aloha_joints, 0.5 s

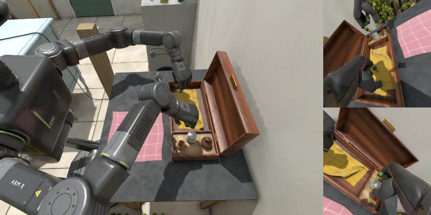R joints 107 23 -93 89 -113 74 -116, 591 -39 132, 0 0 -100, 99 10 0, 14, tips 14 26 124, 15 68 125, 6 44 74, -10 40 66, -22 39 60. L joints 86 42 -69 76 101 -71 -37, 586 186 82, 0 0 -100, -39 92 -1, 14, tips 15 -26 124, 15 -68 126, 6 -44 75, -10 -40 66, -21 -39 60. Torso joints 230. Base. Camera 518 -359 670, -2 59 -81, 100 -1 -4
[1.503, 0.732, -1.212, 1.330, 1.762, -1.240, -0.641, 0.15, 0.015, -0.026, 0.124, 0.015, -0.068, 0.126, 0.006, -0.044, 0.075, -0.010, -0.040, 0.066, -0.021, -0.039, 0.060, 1.868, 0.402, -1.622, 1.549, -1.966, 1.285, -2.026, 0.15, 0.014, 0.026, 0.124, 0.015, 0.068, 0.125, 0.006, 0.044, 0.074, -0.010, 0.040, 0.066, -0.022, 0.039, 0.060, 0.230, 0.000, 0.000, 0.000]

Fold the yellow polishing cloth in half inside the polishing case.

[1.477, 0.671, -1.175, 1.242, 1.869, -1.408, -0.981, 0.15, 0.015, -0.026, 0.124, 0.015, -0.068, 0.126, 0.006, -0.044, 0.075, -0.010, -0.040, 0.066, -0.021, -0.039, 0.059, 1.868, 0.403, -1.622, 1.550, -1.966, 1.285, -2.025, 0.15, 0.014, 0.026, 0.124, 0.014, 0.068, 0.125, 0.007, 0.044, 0.074, -0.010, 0.040, 0.066, -0.021, 0.039, 0.060, 0.230, 0.000, 0.000, 0.000]
